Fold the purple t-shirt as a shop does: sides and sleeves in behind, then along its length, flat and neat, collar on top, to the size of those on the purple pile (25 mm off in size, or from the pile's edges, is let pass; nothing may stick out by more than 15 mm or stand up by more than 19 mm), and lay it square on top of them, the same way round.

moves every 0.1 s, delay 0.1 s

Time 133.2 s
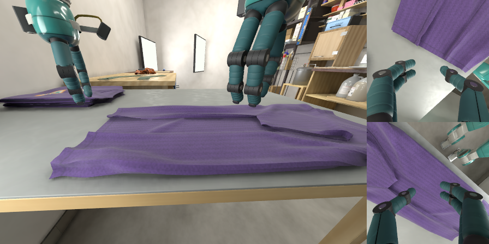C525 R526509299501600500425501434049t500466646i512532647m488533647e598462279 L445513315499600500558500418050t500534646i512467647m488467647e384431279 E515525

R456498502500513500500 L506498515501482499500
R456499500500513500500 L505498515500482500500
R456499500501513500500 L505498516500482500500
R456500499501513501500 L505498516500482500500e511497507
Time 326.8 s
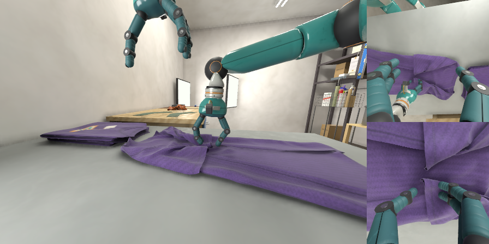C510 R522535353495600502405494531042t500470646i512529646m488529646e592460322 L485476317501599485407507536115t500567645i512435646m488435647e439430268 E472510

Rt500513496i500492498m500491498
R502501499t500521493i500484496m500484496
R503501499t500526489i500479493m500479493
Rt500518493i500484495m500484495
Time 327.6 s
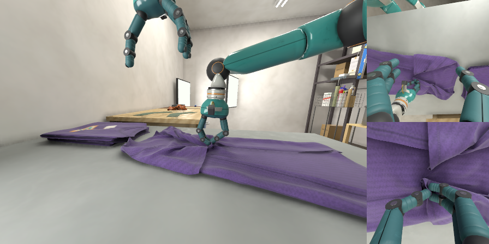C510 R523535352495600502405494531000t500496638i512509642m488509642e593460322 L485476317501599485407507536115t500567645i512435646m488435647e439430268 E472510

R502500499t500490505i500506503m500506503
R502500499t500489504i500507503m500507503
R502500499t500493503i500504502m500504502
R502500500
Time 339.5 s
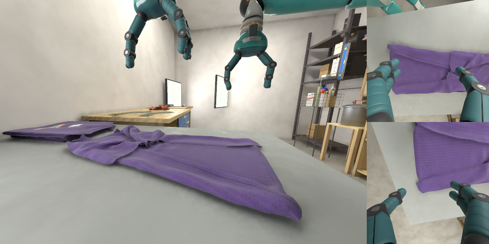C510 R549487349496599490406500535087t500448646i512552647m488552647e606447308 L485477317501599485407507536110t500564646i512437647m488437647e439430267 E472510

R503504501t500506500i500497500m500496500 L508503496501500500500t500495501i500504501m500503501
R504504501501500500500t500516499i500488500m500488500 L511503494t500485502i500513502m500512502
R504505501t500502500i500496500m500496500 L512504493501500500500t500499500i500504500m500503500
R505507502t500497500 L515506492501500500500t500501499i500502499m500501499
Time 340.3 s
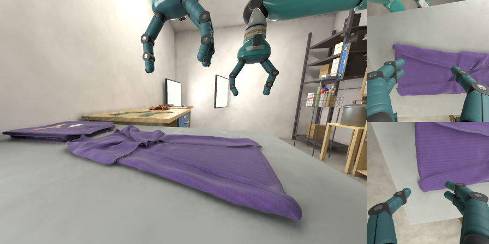C510 R553493350497600492406500535070t500456646i512543647m488542646e609448305 L498482310501599489407505536094t500556646i512447646m488444647e442429267 E472510

R507512502502500499500t500499499m500499500 L523512488502500500500i500505500m500504500
R507512502t500505500i500497500m500496500 L522513489502500500500i500505500m500504500
R507512502t500503500m500498500 L522513489t500494500i500505500m500504500
R507511502501500500500t500506500i500495500m500496500 L521513489502500499500t500498500i500504500m500504500
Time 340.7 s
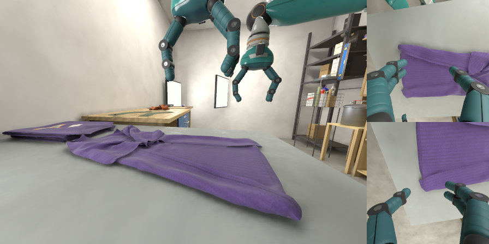C510 R556498351498600494406500535067t500457646i512541646m488540647e611448304 L506487306501600491407504536085t500552646i512451647m488448647e445429268 E472510

R506511502502500499500t500512498i500489499m500490499 L521514489t500494500i500505500m500504500
R506512502502500499500t500503500i500498500m500498500 L521514490502500500500t500498500i500504500m500505500
R505513502t500508499i500494499m500493499 L521515491502500500500t500494500i500505500m500505500
R506512502501500500500t500497501i500502501m500502501 L520515491t500498500i500504500m500505500
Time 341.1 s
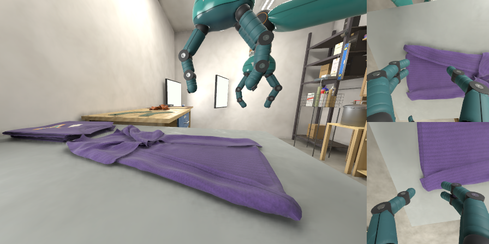C510 R559503352499600496406500535052t500465645i512535646m488534646e612448302 L516494301501600494407503536074t500547646i512457646m488454647e451430268 E472510

R506512502t500499500i500500501m500500501 L519515491502500499500t500494500i500505500m500505500
R505512501501500500500m500502500 L519515491t500498500i500504500m500505500
R504513501t500501500i500499500m500499500 L519516492502500500500t500496500i500505500m500505500
R504513501501500499500t500505499i500496499m500496499 L519518492503500500500t500496500m500505500
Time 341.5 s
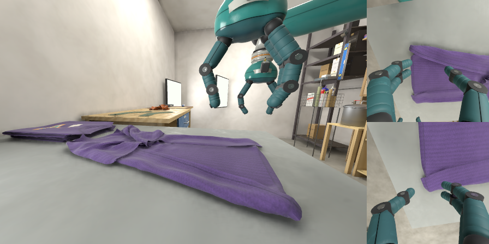C510 R561509353499600497406500535053t500465645i512535647m488534647e613449301 L525501298502600497407503536065t500543646i512462647m488459647e457432269 E472510

R505513502t500503500m500497500 L518518492t500495500i500505500m500505500
R505513502501500500500t500507499i500494499m500494499 L518519492502500500500t500495500m500505500
R504513501t500502500i500497500m500498500 L518520493502500500500t500495500i500505500m500505500
R504513501501500500500t500505500i500496500m500496500 L517521493502500500500t500495500i500504500m500505500
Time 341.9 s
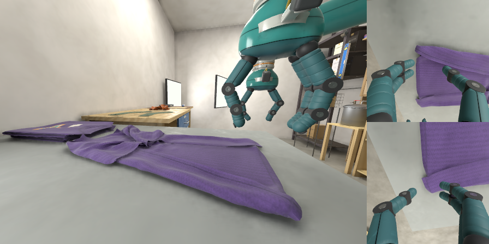C510 R563514354499600498406500535044t500470645i512530646m488530646e614449300 L531508295501600500407501536056t500538646i512466647m488464647e462434269 E472510

R504514501t500500501i500498501m500498501 L517521494502500499500t500495500i500505500m500505500
R503512501t500504500i500497500m500496500 L515519495502500499500t500495500i500504500m500505500
R502511501501500500500t500499500i500500501m500499500 L513518495502500500500t500496499m500503499
R502510501t500499500 L511516496502500500500t500488497i500509498m500510498
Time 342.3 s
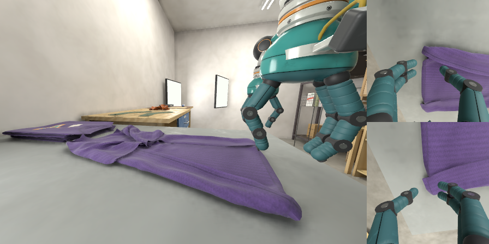C510 R564519354499600499406500535038t500472645i512527646m488527647e614449300 L538516293502600503407501536045t500532646i512471647m488469647e468438269 E472510

R502508500i500501500m500501500 L509513497t500498500i500501500m500502500
R501506500 L507510497t500494499i500505499m500505499
R501505500 L505508498501500500500t500504501i500497501m500498501
R501503501 L504506498t500503501
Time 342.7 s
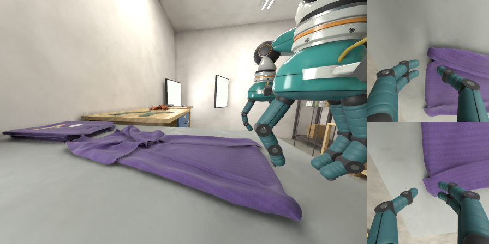C510 R565522354500600500407500535040t500471645i512528647m488528647e614450300 L542522291502600504407500536034t500526644i512475646m488474646e473440269 E472510

R501502500 L503504499
R500501500
Lm500499500
hold
hold
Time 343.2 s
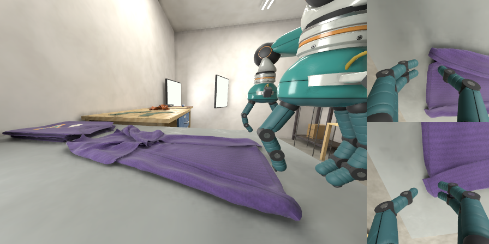C510 R565523354500600500407500536040t500471645i512528647m488528647e614450300 L543523291502600505407500536039t500529646i512473647m488472647e474441269 E472510

R500501500 L500501500
R500503500t500501500i500499500m500499500 L500502500500500501500
R501505500501500501500m500499500 L499505499
R501507500501500502500m500500501 L500507498501500502500
R502508501501500502500m500501500 L500508498501500503500
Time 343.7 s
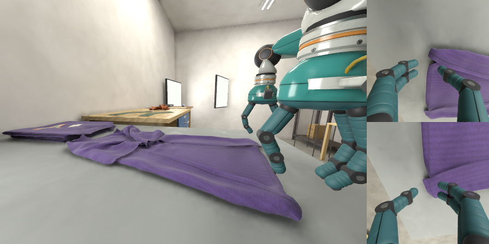C510 R565525354498600500407498535039t500472645i512527647m488527647e615450300 L543525291500600505407498536039t500529646i512473647m488472647e475442269 E472510

R502509501501500502500m500499500 L500509498501500504500t500499500i500501500m500501500
R502510500501500503500m500499499 L499510499500500504500
R501511500501500503500 L500510499500500504500
R501510500501500503500 L500510498501499503500
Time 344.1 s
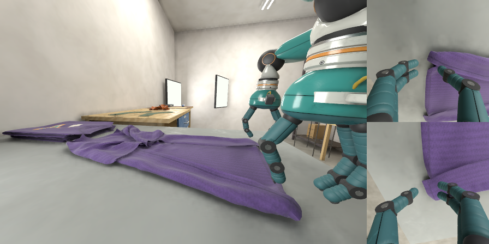C510 R566529355495600502407494535038t500472645i512527647m488526646e615450299 L542529290494600506407492536038t500528646i512473647m488473647e479444268 E472510

R501510501501500503500 L500510498501500503500t500499500i500501500m500501500
R502510500501500502500t500503500i500497500m500498500 L499510498501500504500i500501500
R502510500501500502500t500499500i500499500m500501500 L499510498500500504500i500499500
R502509501501500502500t500500501m500500501 L500509498500500503500i500499500
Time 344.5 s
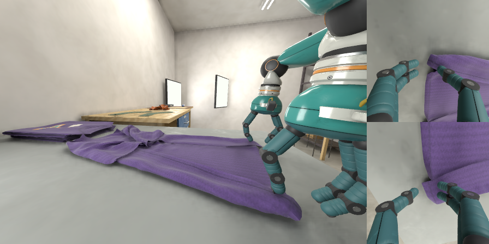C510 R566533355492600503407491535036t500473645i512526647m488526646e615450299 L542533289489599507407487535037t500528646i512474647m488473647e482445268 E472510

R501508501501500502500 L500507499500500502500i500500501
R500506500501500502500t500501500 L500505499501500502500i500501500
R500503500 L500503499i500501500
R501501500 L500502500
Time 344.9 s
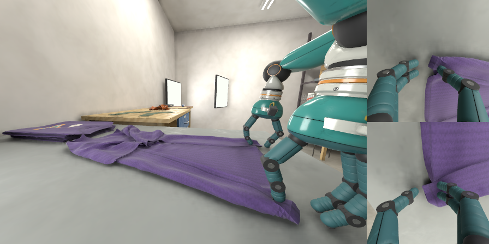C510 R567536355489599504407488535037t500473646i512526647m488526647e616450298 L542536289486599508408484535037t500527646i512474647m488474647e484447267 E472510

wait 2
Rm500499500 Li500501500
Rt500504499i500497499m500496499 Lt500496499i500504499m500503499
Rt500503500i500497500m500496500 Lt500497500i500503500m500503500
Rt500505499i500496499m500495499 Lt500494499i500504499m500504499
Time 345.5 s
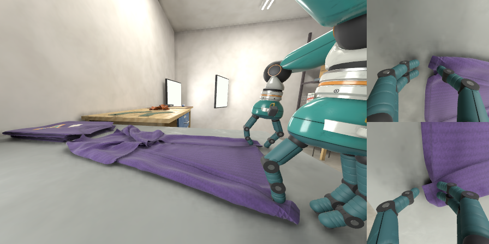C510 R567536355489599504407488535033t500475645i512525646m488525647e616450298 L542536289486599508408484535033t500526645i512476646m488475646e485448267 E472510

Rt500512496i500490498m500490497 Lt500487496i500510497m500510498
Rt500502500i500499500m500498500 Lt500498500i500502500m500502500
Ri500499501 Lt500494498i500506499m500505499
Rt500499501i500500501m500500501 Lt500505502i500497501m500498501
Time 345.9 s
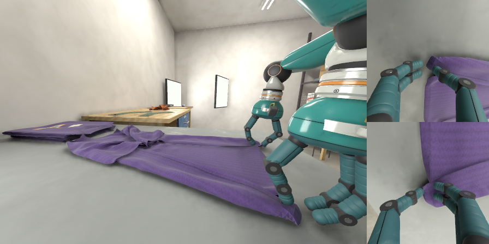C510 R567536355489599504407488535022t500481644i512520646m488519646e616450298 L542536289486599508408484535020t500519644i512482646m488481645e485448267 E472510

Rt500507499i500495499m500494499 Lt500502502i500499501m500500501
Rt500514495i500490496m500489496 Lt500500501i500500501m500500501
Rt500517493i500486495m500486495 Lt500499501m500501501
Rt500513494i500488496m500488496 Lt500495498i500503499m500503499
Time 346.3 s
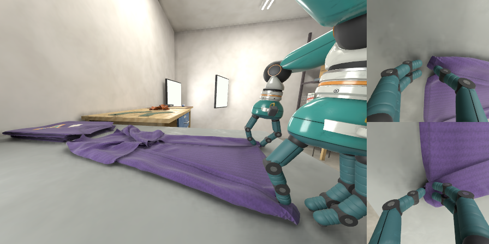C510 R567536355489599504407488535008t500489642i512514644m488513644e616450298 L542536289486599508408484535021t500520645i512481646m488481646e485448267 E472510

Rt500504499i500495499m500495499 Lt500488496i500509497m500509497
Rt500497503i500500502m500500502 Lt500498500i500502500m500502500
Rt500496504i500503503m500502502 Lt500495499i500504499m500504499
Rt500495503i500503502m500503502 Lt500503501i500498501m500498501
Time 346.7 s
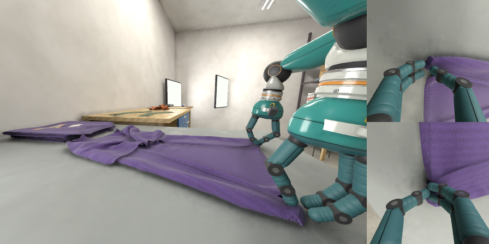C510 R567536355489599504407488535000t500495640i512508643m488507643e616450298 L542536289486599508408484535010t500513644i512486645m488485645e485448267 E472510

Rt500493503i500504502m500505502 Lt500496499i500503499m500503499
Rt500492503i500505502m500506502 Lt500502501i500499501m500499501
Rt500494503i500504502m500505502 Lt500494498i500504499m500505499
Lt500487495i500510497m500510497
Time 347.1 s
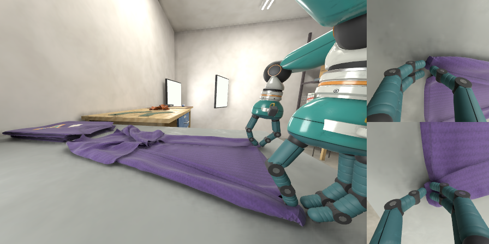C510 R567536355489599504407488535008t500487644i512512646m488512645e616450298 L542536289486599508408484535009t500513644i512487645m488486645e485448267 E472510

Rt500502501i500497501m500498501 Lt500499502i500502501m500502501
Rt500504500i500496500m500496500 Lt500502503i500500502m500501502
Rt500505500i500495500m500495500 Lt500503504i500499503m500499503
Rt500505500i500495500m500495500 Lt500498501i500502501m500503501
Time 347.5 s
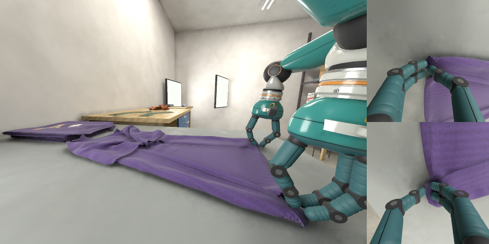C510 R567536355489599504407488535006t500488645i512511647m488511646e616450298 L542536289486599508408484535002t500509645i512490646m488490646e485448267 E472510

Rt500505500i500495500m500495500 Li500504500m500505500
Rt500505500i500495500m500495500 Lt500496500i500505500m500505500
Rt500505500i500495500m500495500 Lt500496500i500505500m500505500
Rt500505500i500494500m500495500 Lt500496500i500505500m500505500
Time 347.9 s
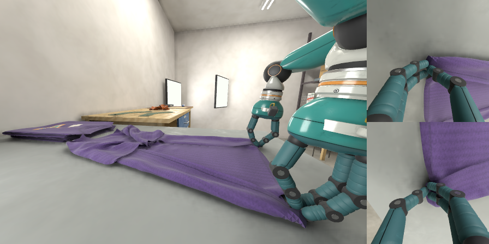C510 R567536355489599504407488535000t500493646i512506647m488506647e616450298 L542536289486599508408484535000t500506645i512494647m488494647e485448267 E472510

Rt500502499i500498499m500499499 Lt500496500i500505500m500505500
Rt500515493i500487494m500489495 Lt500487493i500510495m500511495
Rt500527483i500477487m500479488 Lt500475484i500520489m500521488
Rt500534476i500471483m500474485 Lt500467476i500527483m500528482
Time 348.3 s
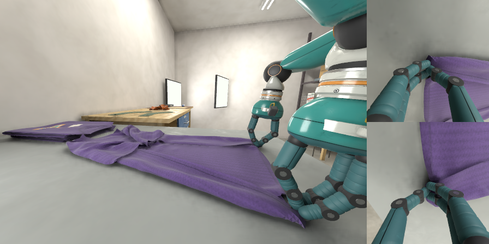C510 R567536355489599504407488535000t500500644i512500645m488500645e616450298 L542536289486599508408484535000t500502645i512499646m488498647e485448267 E472510

Rt500527480i500477486 Li500525485
Ri500481488 Lt500473480m500524485
Rt500520484m500483489 Lt500479484i500517489m500517489
Lt500483486i500514491
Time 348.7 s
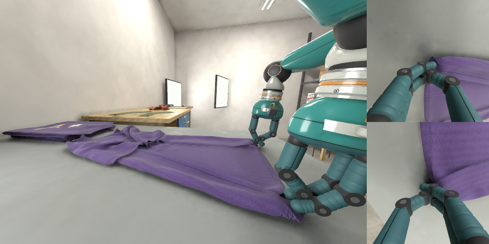C510 R567536355489599504407488535000t500508639i512492641m488493642e616450298 L542536289486599508408484535000t500491639i512508641m488509641e485448267 E472510

Rt500519485i500485490m500484490 Lt500482486i500515491m500515491
Rt500517488i500485491 Lt500484488
hold
Li500516490
Ri500484490m500484490 Lt500484488
hold
Rt500517487
hold
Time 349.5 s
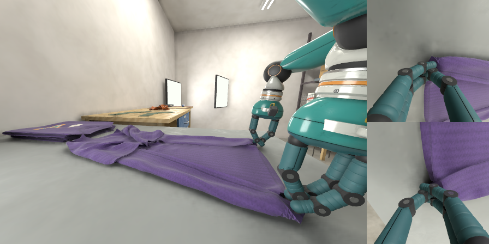C510 R567536355489599504407488535000t500511639i512492642m488493642e616450298 L542536289486599508408484535000t500489639i512508642m488508642e485448267 E472510

Rt500517486 Lm500516490
hold
Rm500483489 L500499501
R499499499 L500497502t500484486m500516489
R499497498 L500496503499500499500
R498495497500500499500t500517487 L500495504t500484487
R498494496 L501494505499500499500t500484488
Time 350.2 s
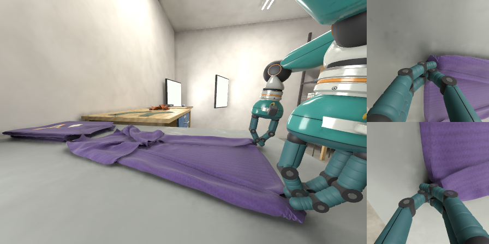C510 R566535355489599504407488535000t500511639i512492642m488492642e616450298 L542535290487599507408485536000t500489638i512508642m488509642e484447267 E472510

R498495496499500499500 L501494505500500498500
R498495497499500499500 L501494505
R497495497 L501494504499500499500t500516507i500488505m500487505
R498495497500500499500 L501494504499500499500
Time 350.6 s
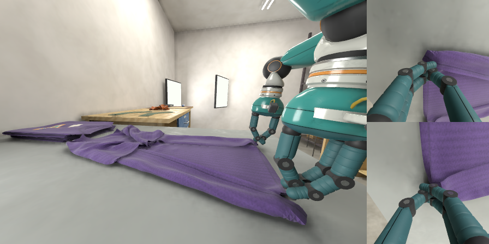C510 R566533353490599504407490535000t500511639i512492642m488492642e616449297 L542533292489599507407487536000t500489639i512508642m488509642e483447267 E472510

R499495497 L501495504t500515506i500489504
R499497498499500499500t500517486 L500496504500500499500
R499498498t500484506i500512505m500512505 L500497502
L500499501i500491504
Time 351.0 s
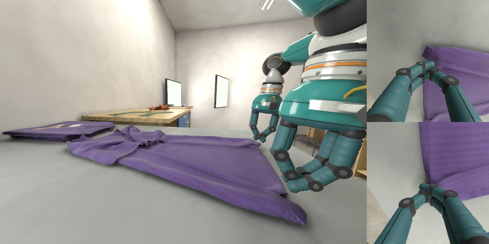C510 R565532352492600503407491535000t500511639i512492642m488492642e616449297 L543530294490599506407489536000t500492639i512505643m488505643e482447268 E472510

Li500490504m500490504
Lt500514505
Rt500488505i500510504m500510504
hold
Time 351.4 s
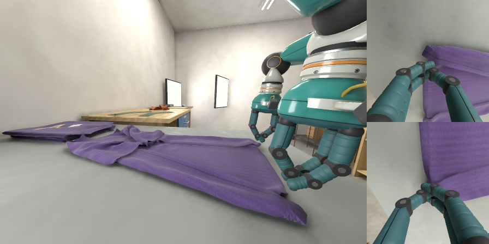C510 R565531352492600503407491535000t500507640i512494643m488494643e616449297 L543530294490599506407489536000t500492639i512505643m488505643e482447268 E472510

Rt500488505 Li500489505m500489505
Rt500488505
Ri500511505m500511505
Rt500487505 Lt500514505
hold
Li500488506m500488506
Rt500487505i500512505m500512505 Lm500487506
hold
Rt500487505 Lt500513505
Rt500487505i500513506m500513506
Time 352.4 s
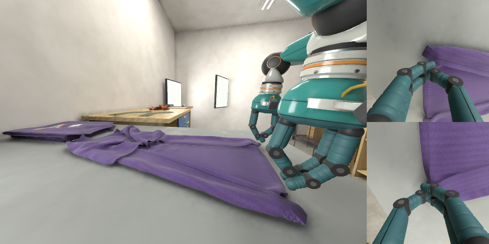C510 R565531352492600503407491535000t500505638i512493643m488493643e616449297 L543530294490599506407489536000t500496637i512507643m488507643e482447268 E472510

Lt500514505
Rt500487505
Li500486506
Lt500513504
Rt500487504
Lt500514504
Rt500487504 Lt500513504
Lt500512504i500486506
Rt500487505 Lm500486507
Rt500487504 Lt500512504i500485507m500485507
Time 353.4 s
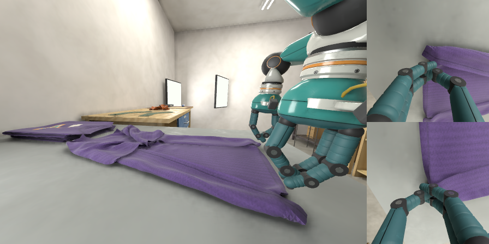C510 R565531352492600503407491535000t500503637i512492642m488492642e616449297 L543530294490599506407489536000t500498636i512509642m488509642e482447268 E472510

Lt500510503i500486506m500486506
Lt500510503
Rt500488504i500515507m500514507 Lt500533510i500485507m500485507
Ri500515507 Lt500573505i500486506m500486506
Rt500489504m500515507 Lt500571505
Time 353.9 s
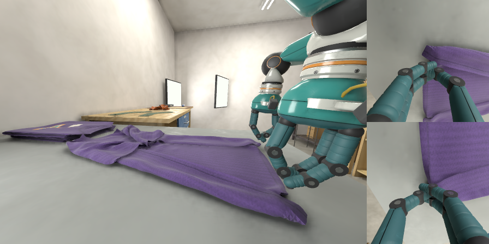C510 R565531352492600503407491535000t500502637i512491642m488491642e616449297 L543530294490599506407489536000t500510640i512509642m488509642e482447268 E472510

Ri500515507 Lm500486506
Lt500509499i500503498m500502498
Lt500478502i500516491m500515491
Lt500462501i500523485m500523485
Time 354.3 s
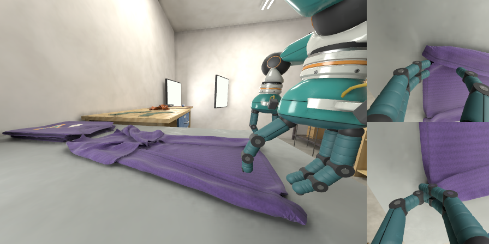C510 R565531352492600503407491535000t500502637i512491642m488491642e616449297 L543530294490599506407489536048t500564644i512499646m488499646e482447268 E472510

Lt500468499m500518488
Rt500489503 Lt500513498i500485507m500485507
Lt500516499m500479512
Rt500488504i500516507m500516507 Lt500506500
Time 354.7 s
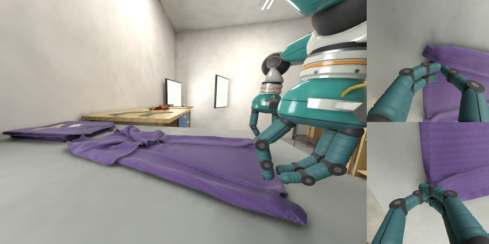C510 R565531352492600503407491535000t500502636i512490641m488490642e616449297 L543530294490599506407489536016t500542645i512509640m488509640e482447268 E472510

Rt500490504i500515507m500515507 Lt500497500m500492504
Rm500515506 Li500497501
Lt500496500
Rt500447510 Lt500495500
Rt500428506 Lt500495501i500501500
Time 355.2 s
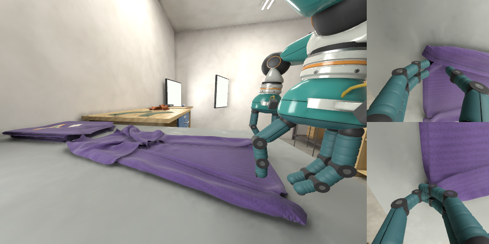C510 R565531352492600503407491535000t500501637i512490641m488490641e616449297 L543530294490599506407489536031t500543645i512495647m488496647e482447268 E472510

Ri500515506 Lt500495501
Rt500459497i500508503m500509504 Lt500495501
Rt500505500i500492495m500492496 Lt500495500
Rt500530501i500481488m500481488 Lt500495500
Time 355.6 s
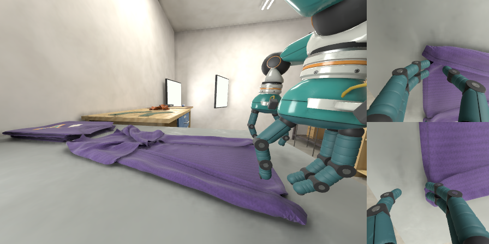C510 R565531352492600503407491535054t500433644i512504648m488504647e616449297 L543530294490599506407489536025t500538646i512496647m488496647e482447268 E472510

Rt500538500i500477485m500477485 Lt500495500
Rt500489498i500509504m500509504 Lt500495500
Rt500487498 Lt500494500
Rt500492499 Lt500494500
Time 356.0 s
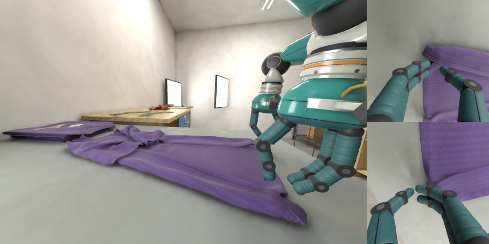C510 R565531352492600503407491535009t500461646i512487637m488487637e616449297 L543530294490599506407489536019t500532646i512496647m488496647e482447268 E472510

Lt500494500
Rt500508500m500502501 Lt500494500
Rt500506500i500501500 Lt500494500
Rt500505500 Lt500494500
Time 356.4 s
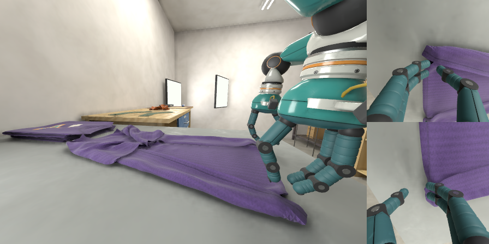C510 R565531352492600503407491535035t500452645i512504647m488504647e616449297 L543530294490599506407489536012t500525646i512496647m488496647e482447268 E472510

Rt500506501 Lt500494500
Rt500506501 Lt500494500
Rt500505500 Lt500494500
Rt500505500 Lt500494500
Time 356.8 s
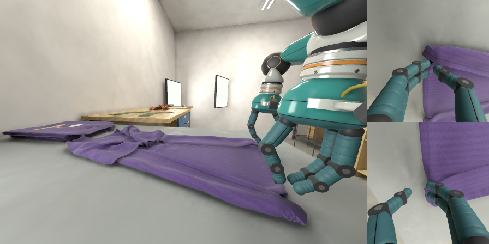C510 R565531352492600503407491535028t500460646i512504647m488504647e616449297 L543530294490599506407489536004t500517646i512496647m488496647e482447268 E472510

Rt500505500 Lt500494500
Rt500505500 Lt500494500
Rt500505500 Lt500494500
Rt500505500 Lt500495499m500501499
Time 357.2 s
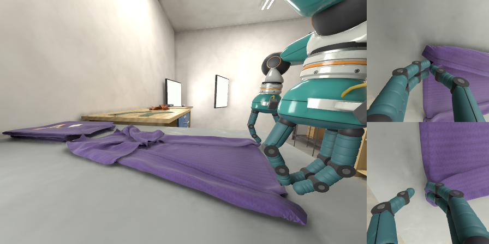C510 R565531352492600503407491535023t500465646i512505647m488504647e616449297 L543530294490599506407489536000t500511646i512496647m488496647e482447268 E472510

Rt500505500 Lt500486493i500510495m500511495
Rt500505500 Lt500479488i500516491m500517491
Rt500505500 Lt500472481i500523486m500523486
Rt500505500 Lt500478485i500518489m500518489
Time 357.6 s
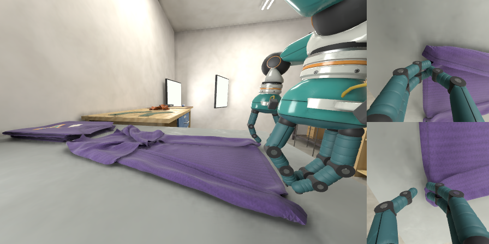C510 R565531352492600503407491535016t500471646i512505647m488504647e616449297 L543530294490599506407489536000t500504644i512499645m488499645e482447268 E472510

Rt500505500 Lt500485491i500513493m500513493
Rt500505500 Lt500493495i500507496m500506496
Rt500505500 Lt500499498i500502499m500501499
Rt500505500 Lt500505501i500497501m500497501
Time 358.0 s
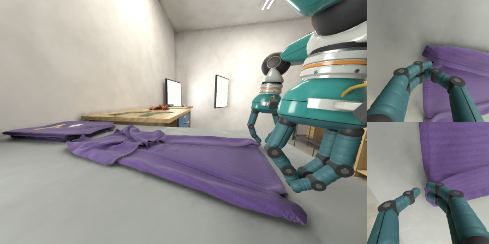C510 R565531352492600503407491535010t500477646i512505647m488504647e616449297 L543530294490599506407489536000t500503643i512500645m488500645e482447268 E472510

Rt500505500 Li500497501m500497501
Rt500505500 Li500497501
Rt500506500i500502500m500503500
Rt500501500i500511500m500512500 Lt500503501i500496501m500496501
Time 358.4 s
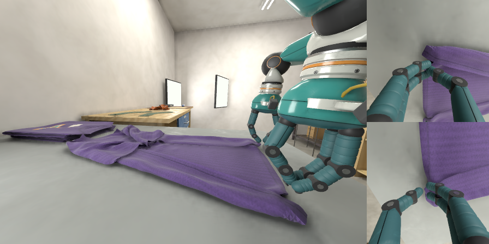C510 R565531352492600503407491535005t500483646i512505647m488504647e616449297 L543530294490599506407489536000t500505643i512498645m488498645e482447268 E472510

R500500501t500501500i500508500m500508500 Lt500505501i500495501m500494501
R501499501t500496500i500511500m500511500 L500500498500500499500t500513502i500486502m500485502
R502499502t500499500i500504500m500503500 L500499497i500488501m500488501
R503498503t500495500i500507500m500507500 L501499497499500499500t500510501i500488500m500489500
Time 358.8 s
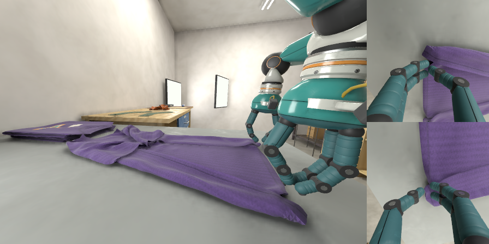C510 R565531352492600503407491535014t500483646i512514647m488514647e616449297 L543530293491599506407490536007t500513644i512490647m488489647e482446268 E472510

R503498503t500499500i500502500m500502500 L501499496t500504501i500495500m500495500
R503498503500500499500t500495500i500506500m500506500 L501500496t500506500i500493500m500493500
R503498502t500499500i500501500m500501500 L501500496500500499500t500502500i500498500m500497500
R503499502t500494500i500506500m500506500 L501500496t500505500i500494500m500494500
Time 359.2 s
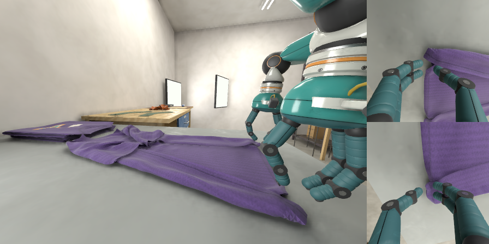C510 R566530353492600503407492535023t500480646i512519647m488519647e616449297 L543530292492600505407491536024t500521645i512481647m488480647e481446268 E472510

R504499503t500499500i500501500m500501500 L500499496500500499500t500501500i500498500m500499500
R503499503t500494500i500506500m500506500 L500499496t500505500i500494500m500495500
R503498502500500499500 L501500496499500499500i500496500
R502498502 L501500497
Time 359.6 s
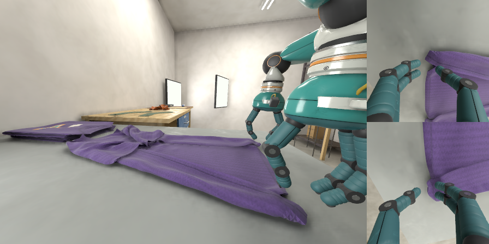C510 R568530354493600503407492535031t500475646i512523647m488523647e616449297 L543529290493600505407492536032t500525645i512476647m488477647e480445268 E472510

hold
R501500501
hold
hold
